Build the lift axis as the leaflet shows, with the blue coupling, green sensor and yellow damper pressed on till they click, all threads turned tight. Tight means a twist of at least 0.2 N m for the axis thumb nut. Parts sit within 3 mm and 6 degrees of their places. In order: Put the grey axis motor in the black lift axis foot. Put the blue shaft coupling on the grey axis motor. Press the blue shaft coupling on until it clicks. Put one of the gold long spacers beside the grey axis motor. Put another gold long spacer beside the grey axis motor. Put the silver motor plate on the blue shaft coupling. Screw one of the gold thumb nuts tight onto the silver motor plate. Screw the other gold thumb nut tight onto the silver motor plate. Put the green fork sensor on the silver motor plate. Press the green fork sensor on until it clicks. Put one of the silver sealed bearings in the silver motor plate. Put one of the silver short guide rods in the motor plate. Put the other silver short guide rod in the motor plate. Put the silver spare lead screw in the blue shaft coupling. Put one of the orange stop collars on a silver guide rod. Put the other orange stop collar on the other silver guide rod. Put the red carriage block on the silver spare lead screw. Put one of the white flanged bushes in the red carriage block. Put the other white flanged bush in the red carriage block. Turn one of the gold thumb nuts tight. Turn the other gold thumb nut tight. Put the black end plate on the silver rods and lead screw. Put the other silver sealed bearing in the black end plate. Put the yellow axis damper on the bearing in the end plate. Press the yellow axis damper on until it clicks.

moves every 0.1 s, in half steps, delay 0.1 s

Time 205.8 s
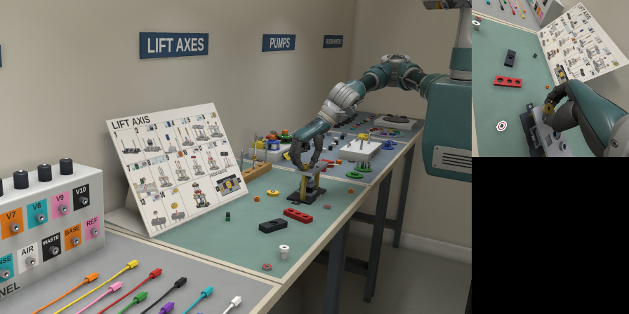C516 R557596583500600501402501479017t515532624i524564625m506563625r491540563l479539557e636530648

Rl500500498
Rr500500497l500500498
Rt503527489l500500498
Ri497487495r500500497l500501498
hold
Rr499501498l500501498
hold
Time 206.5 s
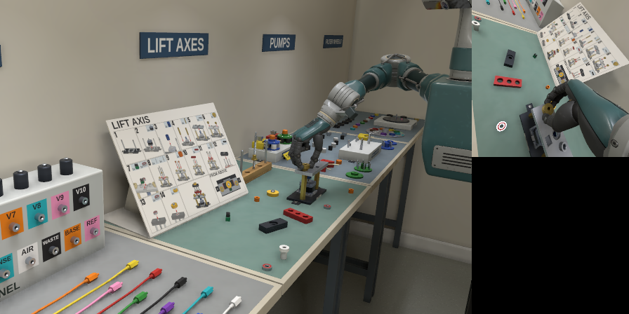C516 R557596583500600501402500479017t515531624i524563625m506563625r490540558l479541553e636530648

R500500498500502500500
R500500498498514500500m499487494r500501499l500501499
R500498498498526502500
R500498498500534500500
R500500498502536500500r500502499
R500500498502536500500e472494490
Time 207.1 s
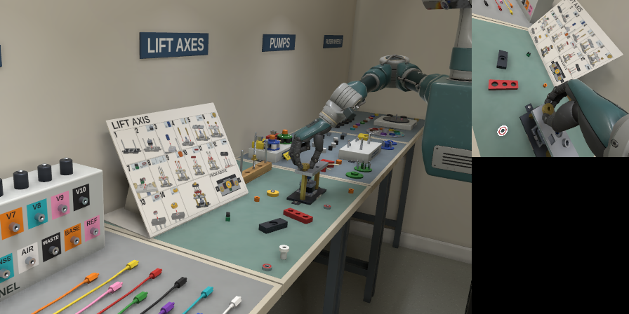C516 R557596583500600499400500495017t515531624i524563625m506563625r490541556l478542551e634531648

R500498498500534500500
R500498498500534498500
R500500498500536498500
R500500498502536500500
R500498498502534500500
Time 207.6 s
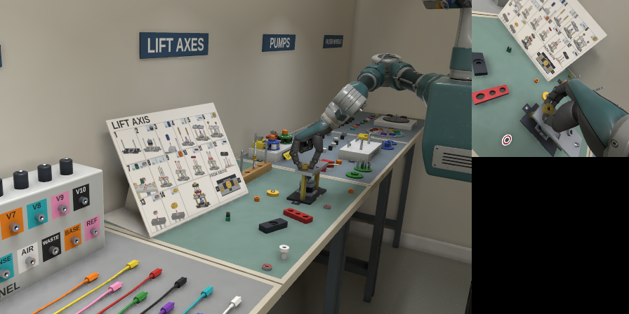C516 R557596583500600499404500529017t515531624i524563625m506563625r490543556l478542551e625530645

R500498498502534500500
R500500498500534498500
R500500498500536498500
R500498498500532500500
R500498498502520500500
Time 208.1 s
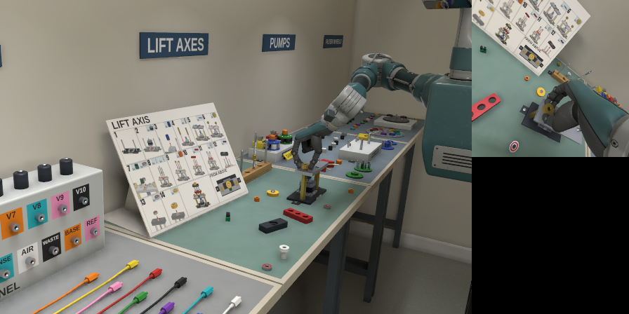C516 R557596583500600499416500554017t515531624i524563625m506563625r490543556l478542551e617530641

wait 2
Rt502526490m500488495
Rt501513496i499494498m500494498
Rt500499500i500501500m499500500
Rm500501500
Rt500499500i500502500m500502500
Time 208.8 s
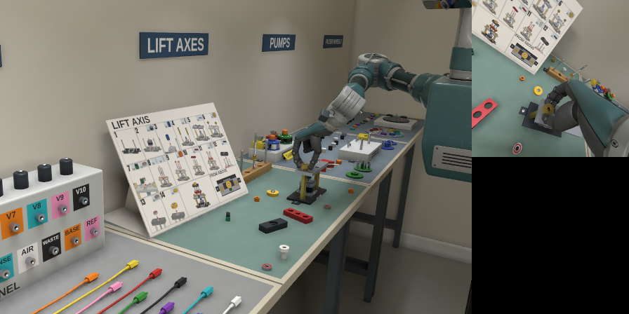C516 R557596583500600500421500562018t515530624i524564625m506563625r490543556l478542551e614530640

Rt500499500i500502500m500502500
Rt500498500i500503500m500503500
Rt500494500i500505500m500505500r500499502l500500502
Rt500495500i500504500r500498506l501498505
Rt500497500r500499505l500498503
Rr500499503l501498505
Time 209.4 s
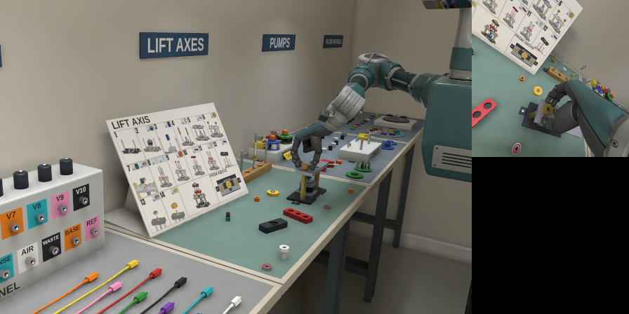C516 R557596583500600500421500561031t515523624i524570625m506569625r490542558l478541553e615530640

Rm500501500r500498503l500499504
Rr500498504l501499504
Rl500500502
hold
Rr500501501
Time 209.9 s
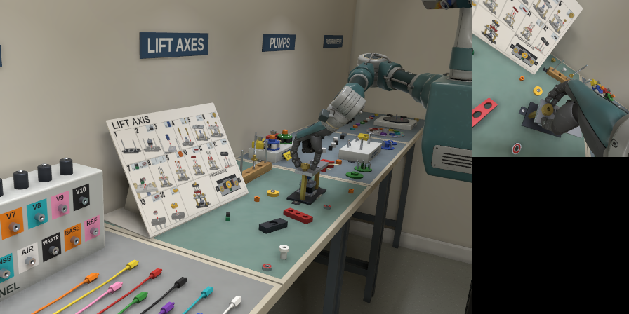C516 R557596583500600500421500561032t515523624i524570625m506570625r490539565l479539559e615530640

R500498498500480500500r500501501
R500492498498448500500
R502490500498426500500
R502492500500420500500e583500532
R500496498500418500500e575498524
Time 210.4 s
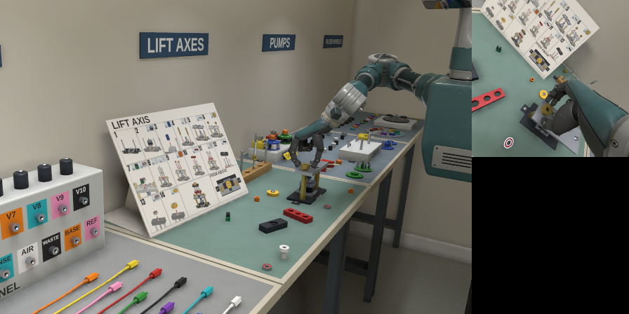C516 R557595584501600500404501528032t515523624i524570625m506570625r490540566l478539559e624530644

R499498496498418502500
R498502498498438502500
R500508498500470502500t500501500
R501510496t500505500i500496500m500495500
Rt500505500
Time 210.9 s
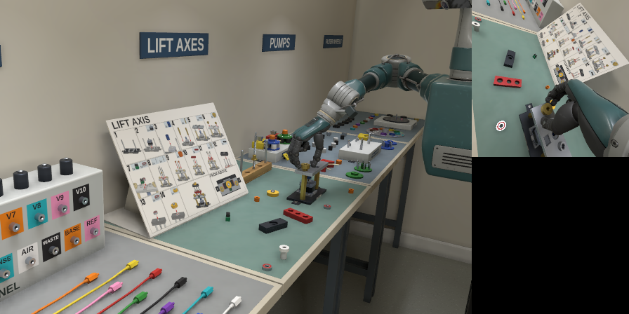C516 R557596584500600500402500479032t515523624i524570625m506570625r490540566l478539559e636530648

Rt500505500i500496500
Rt500505500i500495500m500495500
Rt500504500m500495500
Rt500499500i499500500
Rt501507498i499497499m500498499
Rt502518494i499492497m500493496r500500498l501500498
Rt502521493i499490497m500492496r500500497
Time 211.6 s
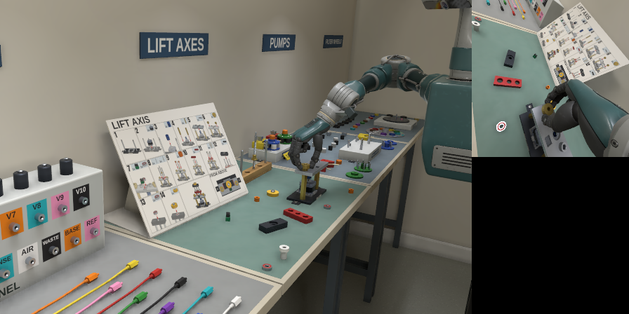C516 R557596584500600500402500479020t515529624i523565625m506563626r490540566l478539559e636531648

Rl501500497
R501498496500498500500i498490497m500492497r500500497
Rr500500497l500500498
R501498496500500500500l500500498
Rr500500497l500500498
hold
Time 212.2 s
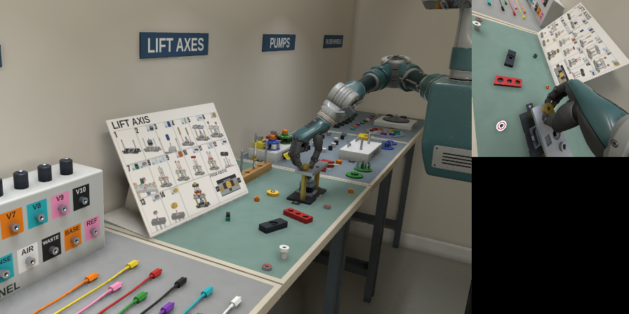C516 R557596584500600500402500479018t515531624i523565625m506563625r491540560l479539555e637531648

Rr500501497l500501498
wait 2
Rr499501499l500501498
R499498496
hold
Rr500501499
Rt503521493i499489497m500491496l500501500
Rt503524491i499487496m500490495r500502499
R501498496500502500500t503527490i498486496m500488495
R501498494500514500500
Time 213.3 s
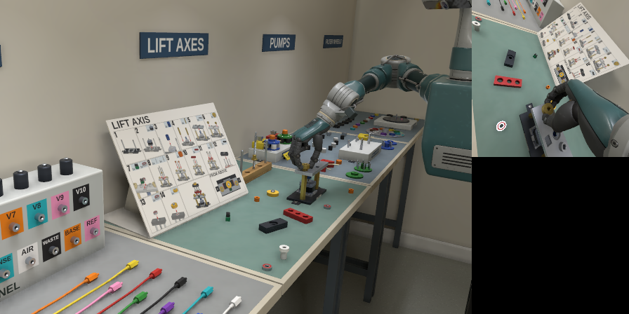C516 R557596584500600500402500479017t515531624i524564625m506562624r490543556l478542551e636531648

R501498494500528500500
R501498494500534500500
R501498496502536500500e477494493
R501498496502536500500t507527490
R501498496502536500500
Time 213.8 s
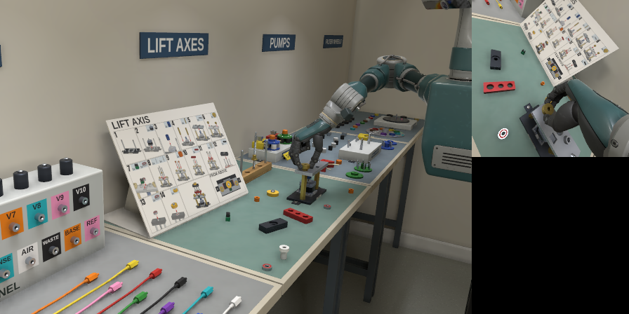C516 R557596584500600500400500504017t512531624i524563625m507562625r490543556l478542551e633531647

R501498496500536500500t508524491i498489496m499489495
R499498496500536500500t508527489i498487495m499488494
R499498496500534498500
R499498496502534498500m499489495
R499498496502536500500
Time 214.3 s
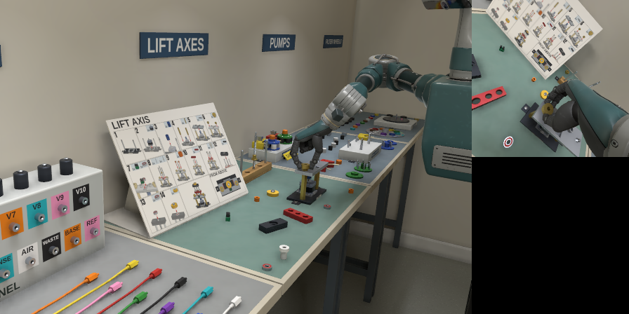C516 R557596584501600499407501537017t514531624i524564625m506562624r490543556l478542551e623530644

R499498496502536500500
R499498496500536500500
R498498498500532500500
R498498498502520500500
R498498498502508500500
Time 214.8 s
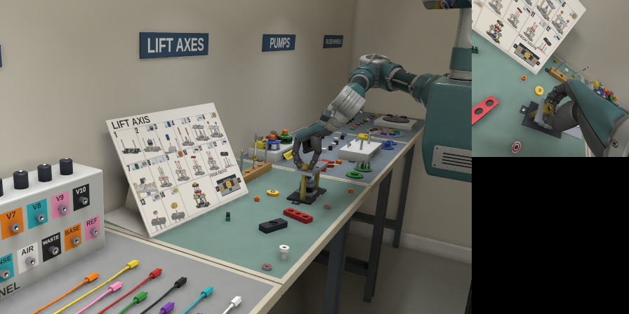C516 R557596583500600499420501560016t514531624i524564625m505562624r490543556l478542551e616531641

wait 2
Rt504519494i498490497m500492497
Rt501506498i499497499m500498499
Rt500499500i500501500m500501500
Rt500499500i500502500m500501500
Rt500499500i500502500m500502500
Rt501499500i500503500m500502500
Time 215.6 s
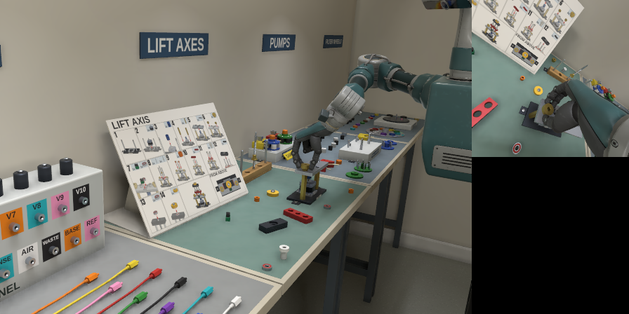C516 R557596583500600500421500561022t514528624i524566625m505564625r490543556l478542551e615531640

Rt501495500i500505500m500506500r500499502l500499501
Rt501494500i500503500r500498504l501498503
Ri500502500m501504500r500496505l501498506
Rt501499500r500499506l500499503
Rr500500504
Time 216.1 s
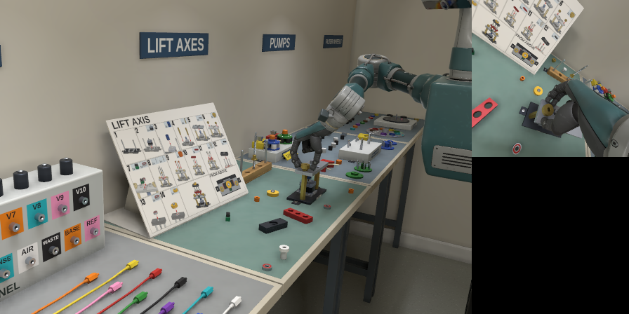C516 R557596583500600500421500561032t514522624i524570625m506570625r490540560l479540555e615531640

Rr500501503l500500502
Rr500500502
Rr500500502
Rl500500502
Rr500500501
hold
Rl501499501
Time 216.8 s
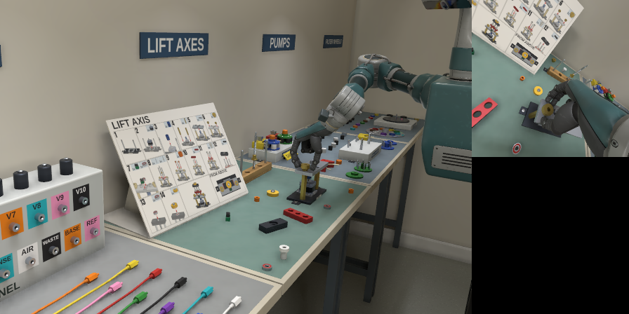C516 R557596583500600500421500561032t515523624i524570625m506570625r490541566l478539559e615531640

hold
R500500498
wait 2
R501498496500492500500
R501494496500452500500
R503488497498410500500e594494539
R504490499498394502500e608494540
R502494498500398502500e588490527
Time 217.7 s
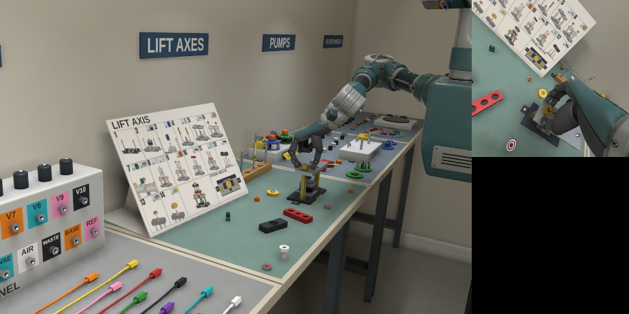C516 R557595583501600500406501534032t515523624i524570625m506570625r490541566l479539560e624530644

R499500496500420502500
R497504495500458502500
R498508498498486502500t500505500i500496500m500496500
hold
R502502498t500505500i500496500m500496500
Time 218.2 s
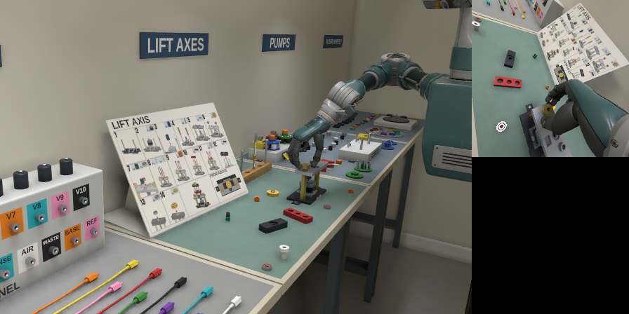C516 R557596583500600500402500479030t515524624i524569625m506569625r490541566l479539560e636529648

Rt500504500i500496500m500496500
R501500496t500504500i500496500m500496500
Rt500501500i500495500m500499500
Rt500504499i499498500m500499500
Rt501516495i498494498m500494497r500500498l500501498
Rt502525491i498490496m499489495r500500497l501500497
Rt502519494i499492497m499492497l501500497
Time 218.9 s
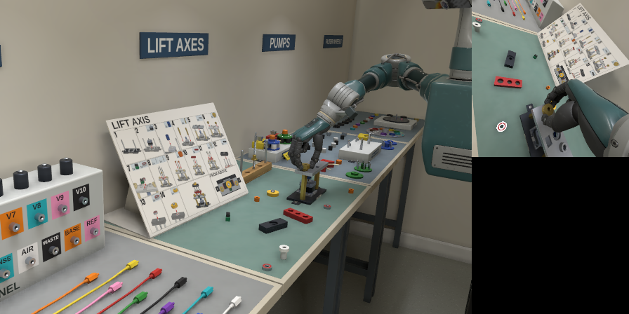C516 R557596583500600500402500479019t515530624i524564626m506564625r490541565l479539559e636530648

Rt502519494i499490497m500491497r500500497l501500498
Rr500500497l500500498
Rl500500498
Ri498491497r500500497l500500498
hold
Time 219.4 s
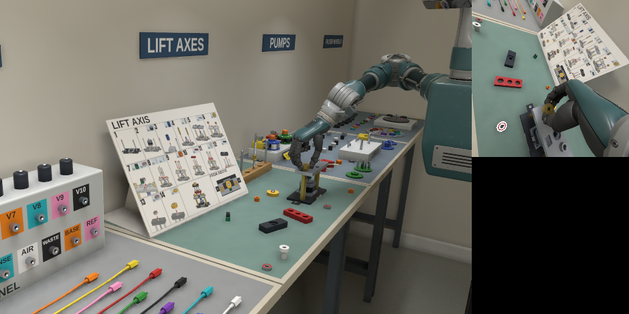C516 R557596583500600500402500479017t516531624i524563625m507563625r490540561l479539555e636530648

Rr500501497l500501498
hold
R501498496502506500500
R501498496502520500500r499501498l500501499e489494496
R501498496502530500500
R500498498502534500500
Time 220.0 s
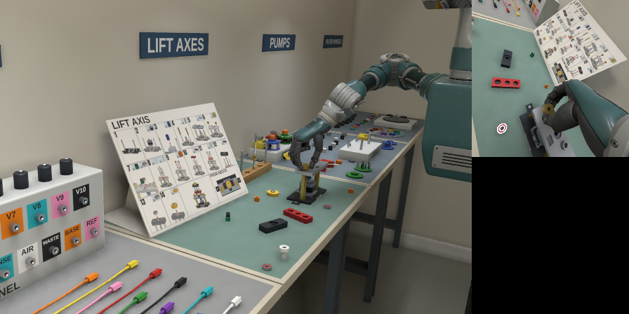C516 R557596583500600500401500488017t515531624i523563625m507563625r490542557l478541552e635529648

R500498498500534500500
R500498498500536500500
R500498498500536500500
R500498498502534500500
R500498498502534500500
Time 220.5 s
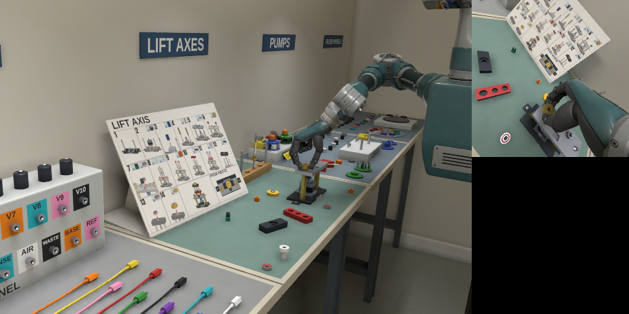C516 R557596583500600500402500522018t515531624i524563625m507563625r490542556l478541552e627529645

R501498496502534498500
R500498498500536498500
R500498498500536500500
R500498498502534500500
R500498498502534500500e467490483
